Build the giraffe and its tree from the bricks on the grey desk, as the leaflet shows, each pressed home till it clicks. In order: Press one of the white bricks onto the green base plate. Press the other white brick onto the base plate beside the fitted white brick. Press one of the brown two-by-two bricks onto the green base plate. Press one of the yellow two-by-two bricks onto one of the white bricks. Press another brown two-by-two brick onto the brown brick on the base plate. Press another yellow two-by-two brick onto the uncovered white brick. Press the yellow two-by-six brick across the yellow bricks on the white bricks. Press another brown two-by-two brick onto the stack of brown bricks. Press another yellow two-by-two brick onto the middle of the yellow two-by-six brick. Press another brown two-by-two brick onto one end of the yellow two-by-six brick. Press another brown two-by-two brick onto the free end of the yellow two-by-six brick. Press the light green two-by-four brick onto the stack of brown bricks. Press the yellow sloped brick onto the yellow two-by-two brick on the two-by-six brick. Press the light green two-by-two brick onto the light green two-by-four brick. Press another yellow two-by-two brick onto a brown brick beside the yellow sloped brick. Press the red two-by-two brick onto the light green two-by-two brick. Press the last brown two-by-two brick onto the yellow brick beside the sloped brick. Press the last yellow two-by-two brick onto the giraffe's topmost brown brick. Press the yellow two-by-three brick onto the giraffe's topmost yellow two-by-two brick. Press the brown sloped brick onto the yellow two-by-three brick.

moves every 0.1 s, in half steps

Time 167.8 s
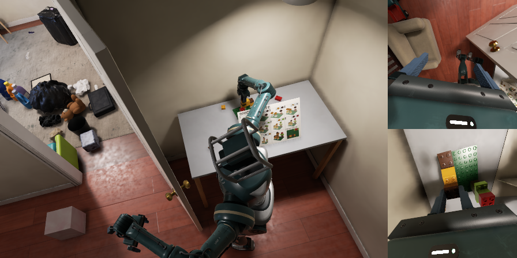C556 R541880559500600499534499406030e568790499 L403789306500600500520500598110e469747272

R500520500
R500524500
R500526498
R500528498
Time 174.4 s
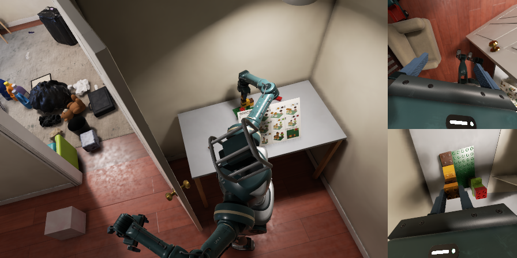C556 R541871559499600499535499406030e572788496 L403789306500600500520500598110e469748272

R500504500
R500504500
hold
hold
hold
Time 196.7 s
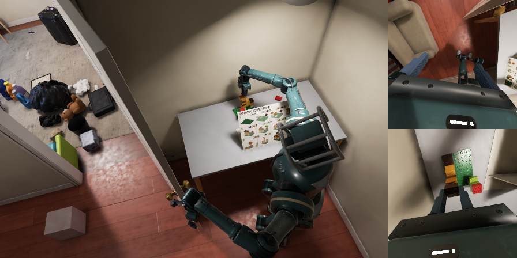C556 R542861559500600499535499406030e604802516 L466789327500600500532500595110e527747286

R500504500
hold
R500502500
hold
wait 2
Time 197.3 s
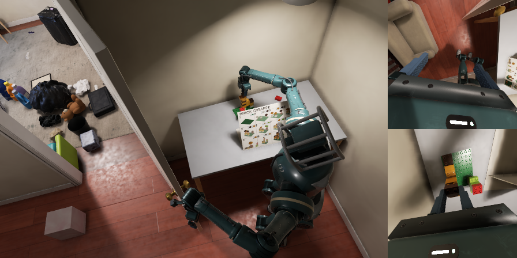C556 R542861559500600499535499406030e604803516 L466789327500600500532500595110e527747286

R498508500
R496514500
R496516500
R498512500
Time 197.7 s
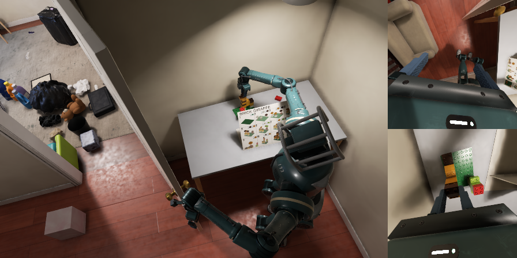C556 R541864559500600499535499406030e603803516 L466789327500600500532500595110e527747286

R500510500
R500508500
hold
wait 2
R502502500
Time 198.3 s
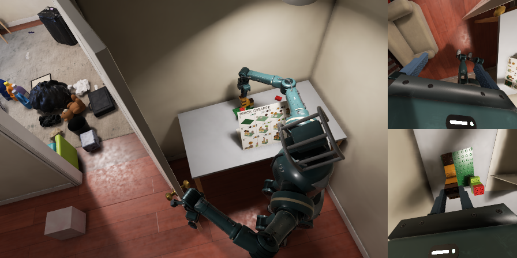C556 R541864559500600500534500406030e603803516 L466789327500600500532500595110e527747286

R502498500
R502500500
R500502500
R500504500
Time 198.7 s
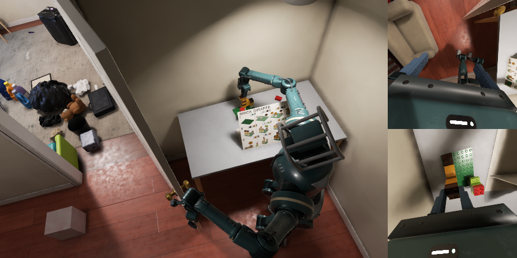C556 R542864559500600499535499406030e603803516 L466789327500600500532500595110e527747286

R500506500
R500506500
hold
hold
R500512500
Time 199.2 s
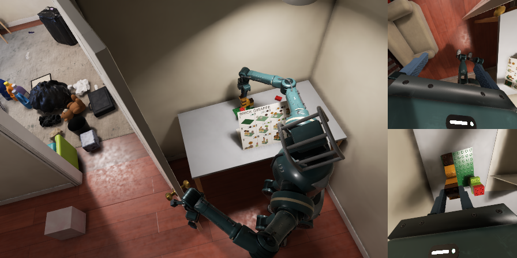C556 R542865559500600499535500406030e603804516 L466789327500600500532500595110e527747286

R500518500
R500524500
R500526500
R500526500498500498500
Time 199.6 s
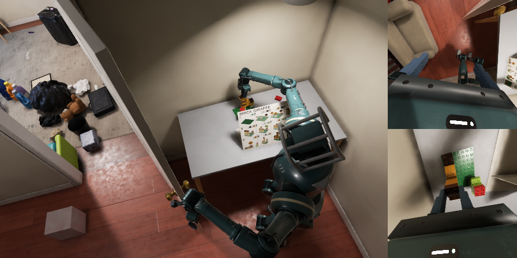C556 R542865559499600500534501406030e603804516 L466789327500600500532500595110e527747286

hold
R500514500
R500504500496500498517
R500500500
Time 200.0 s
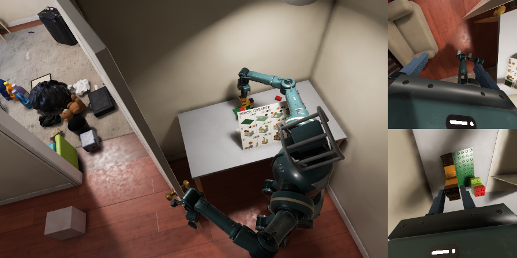C556 R541866559500600499534499406041e603804516 L466789328500600500532500595110e527747286

hold
hold
hold
hold
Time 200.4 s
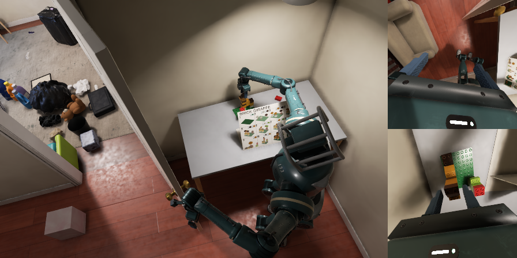C556 R541865559500600499534499406047e602804516 L466789327500600500532500595110e527747286

R500488500
R502472498
R504448492
R509432482500500500511
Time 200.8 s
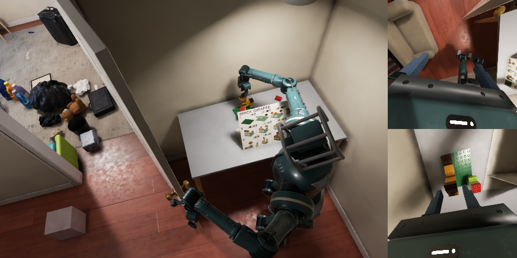C556 R542858558500600499534499406047e604802516 L466789327500600500532500595110e527747286

R520434459
R533450435500500500517
R540466422
R542472418500500500510
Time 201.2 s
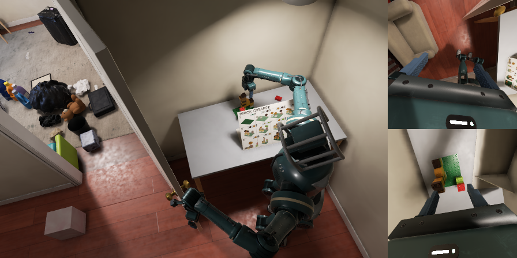C556 R549848545500600499535499406072e616799515 L466789327500600500532500595110e527747286

R540474418
R538476424498500500503
R529482443
R518488465
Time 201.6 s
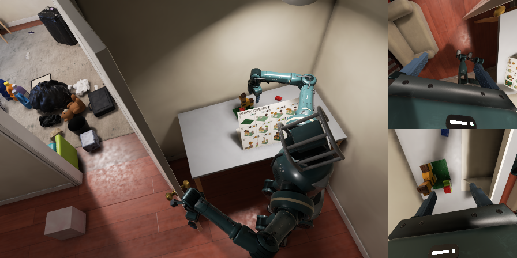C556 R556843532500600499534500406079e628796512 L466789327500600500532500595110e527747286

R507496482
hold
hold
R500500500
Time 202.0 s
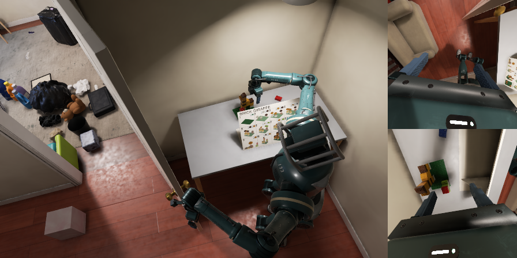C556 R557843530500600499534499406079e630795512 L466789327500600500532500595110e527747286

hold
hold
hold
hold
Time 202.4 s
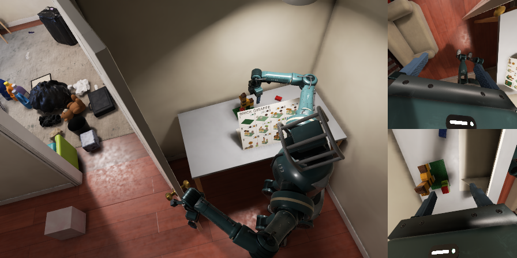C556 R557843530500600499535499406079e630795512 L466789327500600500532500595110e527747286

hold
hold
hold
hold
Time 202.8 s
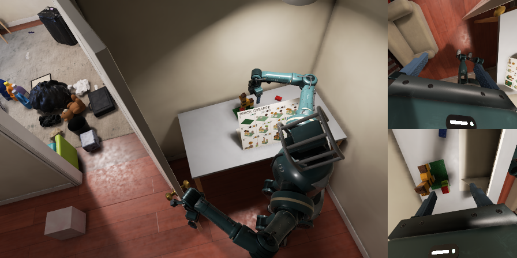C556 R557843530500600499535499406079e630795512 L466789327500600500532500595110e527747286

done
